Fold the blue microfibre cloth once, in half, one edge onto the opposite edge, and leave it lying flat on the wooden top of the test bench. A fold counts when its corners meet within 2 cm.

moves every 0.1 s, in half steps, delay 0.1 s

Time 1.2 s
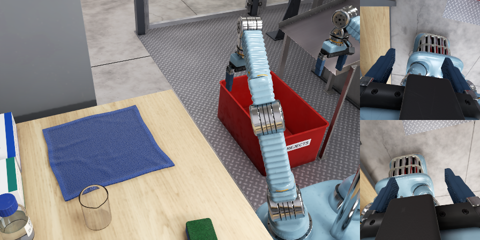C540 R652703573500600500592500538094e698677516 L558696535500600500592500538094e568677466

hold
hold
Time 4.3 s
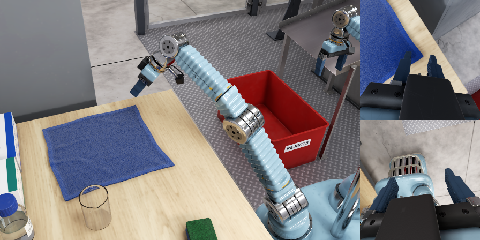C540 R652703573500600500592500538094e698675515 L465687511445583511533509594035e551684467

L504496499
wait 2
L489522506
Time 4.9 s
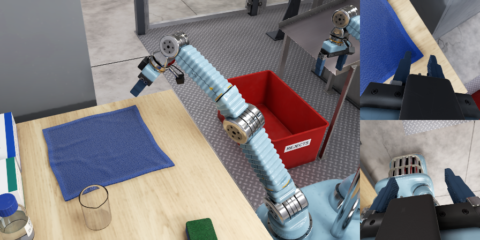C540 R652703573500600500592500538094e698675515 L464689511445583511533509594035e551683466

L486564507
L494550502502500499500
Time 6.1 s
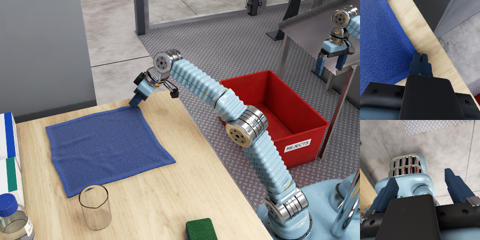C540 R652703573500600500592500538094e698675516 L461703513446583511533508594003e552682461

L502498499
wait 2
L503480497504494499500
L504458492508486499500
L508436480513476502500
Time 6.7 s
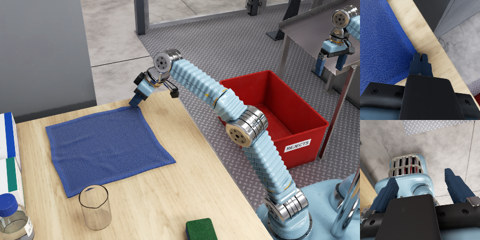C540 R652703573500600500592500538094e698675516 L461702513446583511532508594003e552682462

L514424468517472500500
L523420450519470500500
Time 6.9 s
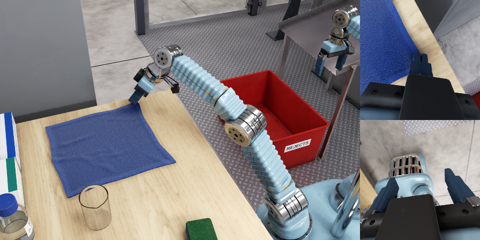C540 R652703573500600500592500538094e698675515 L461695511445583511523503597003e552682463

L529424437520468497500
L533434425518468496500
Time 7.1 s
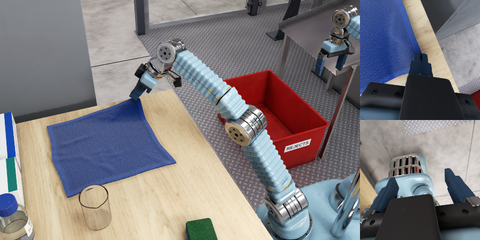C540 R652703573500600500592500538094e698675515 L463688506444582511513496599003e553682462

L538444419517470494500
L540456414514472493500
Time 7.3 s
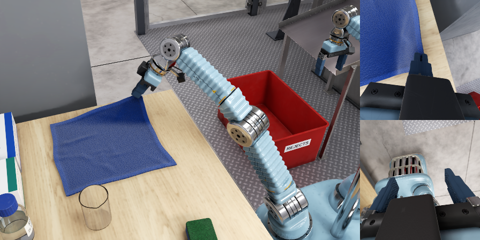C540 R652703573500600500592500538094e698675515 L466683501444582510505491600003e554681460

L543466409514472493500
L544476407512472492500
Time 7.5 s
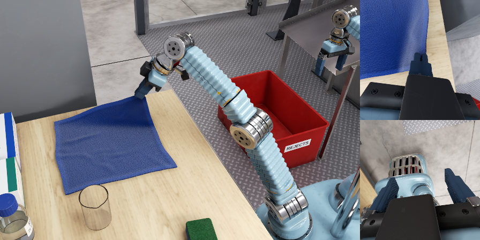C540 R652703573500600500592500538094e698675516 L469679493445583509496486599003e556679456

L546484406513472489500
L546494406512472487500
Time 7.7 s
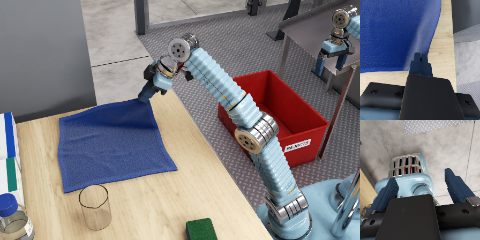C540 R652703573500600500592500538094e698675516 L473676484446584508486482597003e558678450

L546502406512474485500
L544510413510476486500
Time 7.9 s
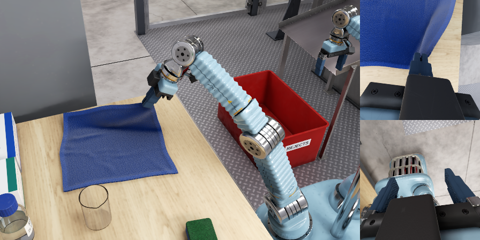C540 R652703573500600500592500538094e698675516 L477676475449586507476479595003e561677443

L538514426509478489500
L524510454506486492500
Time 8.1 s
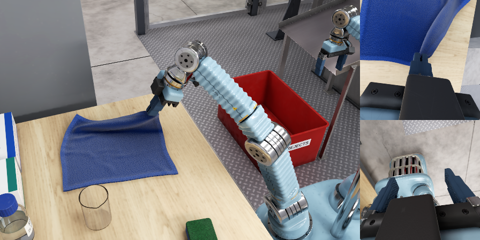C540 R652703573500600500592500538094e698675516 L482677465453588506466476591003e565677434

hold
L503498497
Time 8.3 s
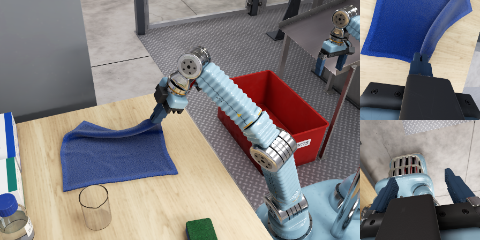C540 R652703573500600500592500538094e698675516 L484678461454589505462475589003e566677432

hold
hold
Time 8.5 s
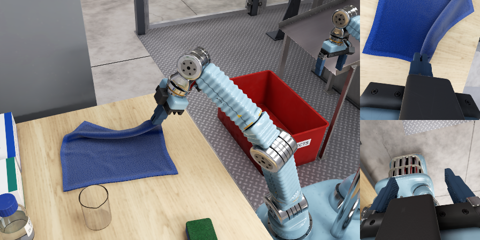C540 R652703573500600500592500538094e698675516 L484679461455589505462476589003e566677432

hold
hold
L508500470504494499500
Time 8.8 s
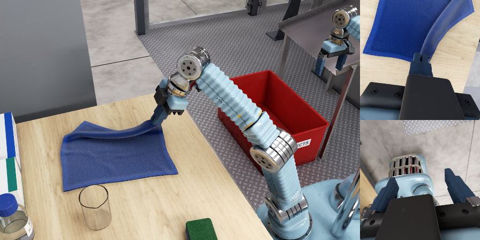C540 R652703573500600500592500538094e698675516 L484679461455589505462476589003e566677432

L514504438509490495500
L524512411513486494500
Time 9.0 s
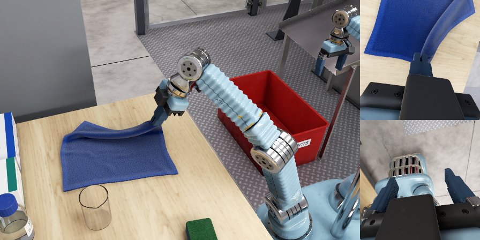C540 R652703573500600500592500538094e698675516 L485679456456590506459474587003e568677429

L530520409514486491500
L537534411514484491500
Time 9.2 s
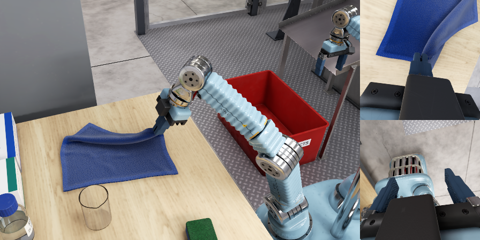C540 R652703573500600500592500538094e698675516 L487681449457590508455472585003e569678426

L541542416515484488500
L544550432516484490500
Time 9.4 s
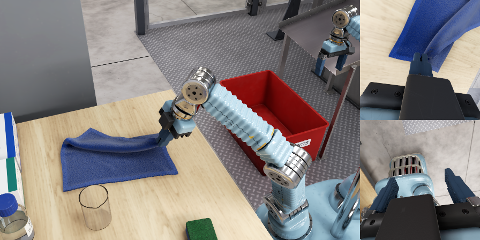C540 R652703573500600500592500538094e698675516 L491685439460591510449469580003e576680416

L543554447516484490500
L540554463514486491500e544524444
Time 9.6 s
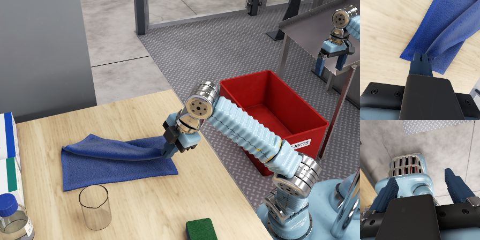C540 R652703573500600500592500538094e698675516 L494689435462592512445467577003e578681413

L535546477510488492500e534520457
L528538488508490493500
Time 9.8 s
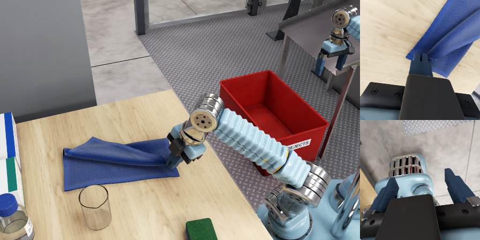C540 R652703573500600500592500538094e698676516 L497695432464592515441465573003e583683407

L520526495507492495500
L512516498
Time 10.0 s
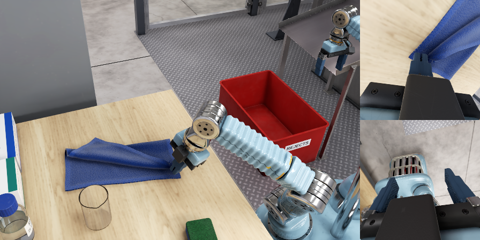C540 R652703573500600500592500538094e698675516 L500699431465593516438465570003e586685404

L506504500
hold
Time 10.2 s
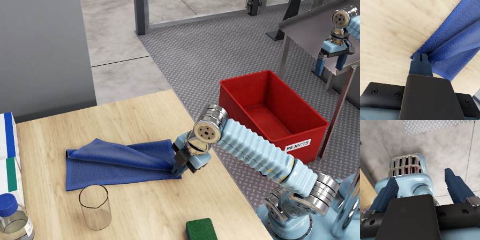C540 R652703573500600500592500538094e698675516 L501700431466593517437464569003e587685402

hold
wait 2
L502496499500500500514
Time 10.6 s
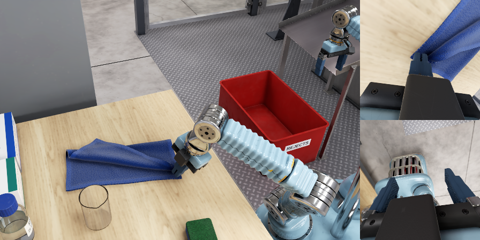C540 R652703573500600500592500538094e698675516 L501700431466593517437464569003e587685402

hold
hold
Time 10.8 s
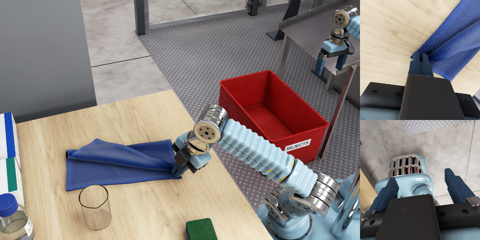C540 R652703573500600500592500538094e698675516 L501700431466593517437465569011e587685402

hold
L498486501498502501500
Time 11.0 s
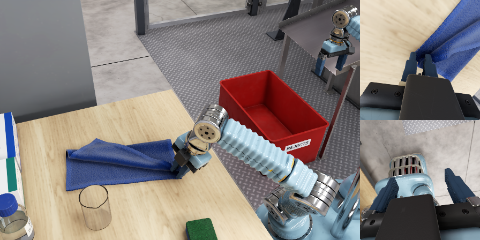C540 R652703573500600500592500538094e698675516 L501700431466593517437465569017e587685402

L494464502496504501500
L486446507489510506500
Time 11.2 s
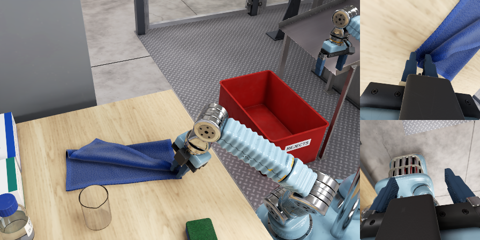C540 R652703573500600500592500538094e698675516 L500699431466593516437465569017e587685403

L476440515482516510500
L464444523476522515505
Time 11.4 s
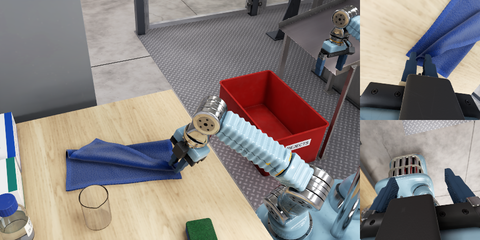C540 R652703573500600500592500538094e698675516 L498692432464592513442467574017e583683407

L452450532472526518500
L442458539472526518505
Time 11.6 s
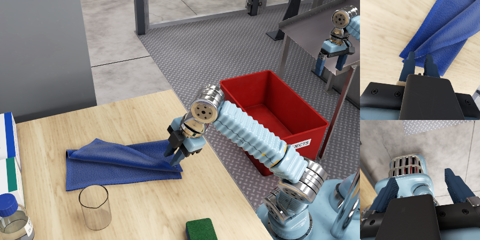C540 R652703573500600500592500538094e698675516 L495688434461592509448470580022e581682410

L432468547472526516500
L422476555472526516505
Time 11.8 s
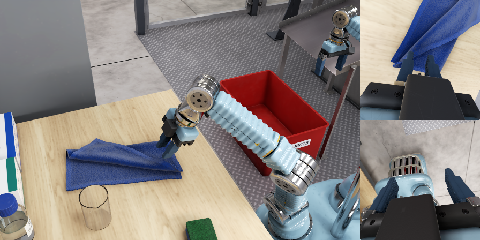C540 R652703573500600500592500538094e698675516 L487684439456590503459476588027e574679418

L413482562472526518500
L408488566474524517500
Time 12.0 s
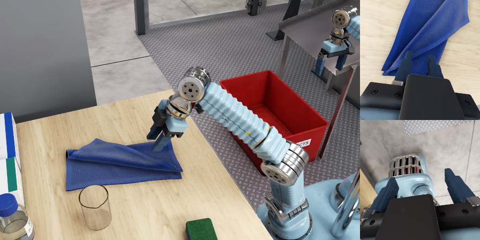C540 R652703573500600500592500538094e698675516 L481683444453588500466481592032e572679421

L407492566476522517500
L407498568478522516500
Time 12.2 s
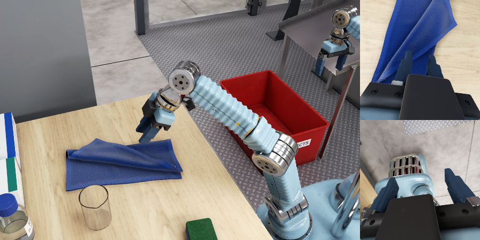C540 R652703573500600500592500538094e698675516 L470682452447585496476489596032e564677434

L407504566478522516500
L408508566479520514503
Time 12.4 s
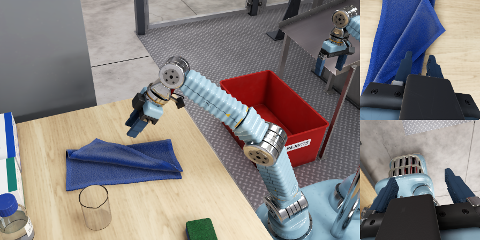C540 R652703573500600500592500538094e698675516 L461683459443582494484496599032e559678443

L413510562481518513500
L422510557483516512500
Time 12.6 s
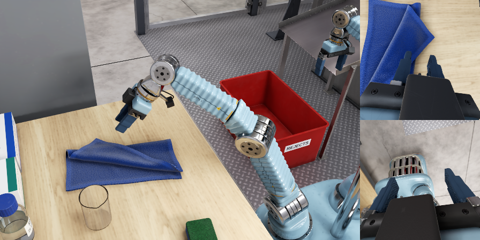C540 R652703573500600500592500538094e698675516 L453684465439579492490502599035e553680452

L434510546485514512500
L452506533490510508500
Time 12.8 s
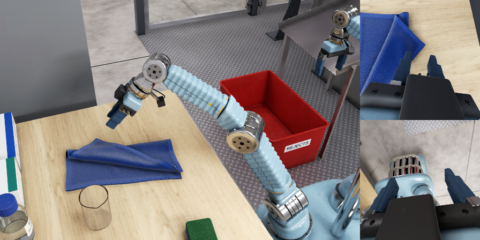C540 R652703573500600500592500538094e698675515 L446686470436577491494507600035e549684458

L476502517
hold
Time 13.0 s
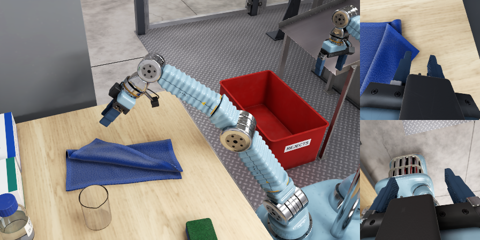C540 R652703573500600500592500538094e698675515 L443686472435576491496509600035e546685460

hold
hold
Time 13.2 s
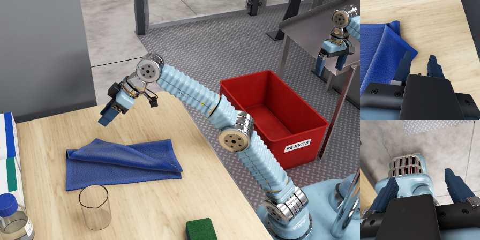C540 R652703573500600500592500538094e698675515 L443686472435575491497509600035e545686460

L487512492501498502500
L473528484499496504500
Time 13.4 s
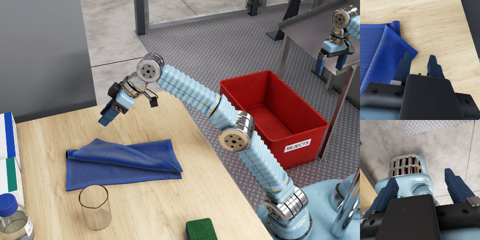C540 R652703573500600500592500538094e698675516 L442687472435575491496509600035e545686460

L465544478500496506500
L470548481500496506500
